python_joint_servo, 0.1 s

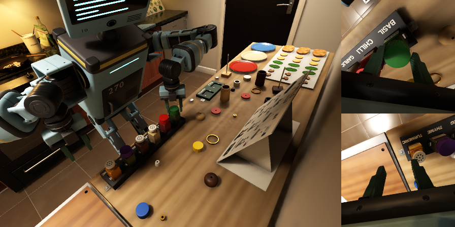R joints 111 84 -64 131 -76 106 -122, 341 -375 1037, 0 1 -100, 16 99 1, 48. L joints 123 24 -96 118 -86 84 -138, 387 51 940, 0 -1 -100, 79 62 0, 49. Torso joints 412. Base. Camera 843 -455 1479, -53 56 -64, 77 62 -10
right.servo_j([1.940, 1.459, -1.113, 2.286, -1.325, 1.847, -2.123])
right.gripper.move(0.048)
left.servo_j([2.142, 0.416, -1.676, 2.062, -1.507, 1.465, -2.407])
left.gripper.move(0.049)
torso.move(0.412)
base.move(0.000, 0.000, 0.000)

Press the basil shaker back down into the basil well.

left.servo_j([2.132, 0.415, -1.683, 2.062, -1.519, 1.458, -2.408])
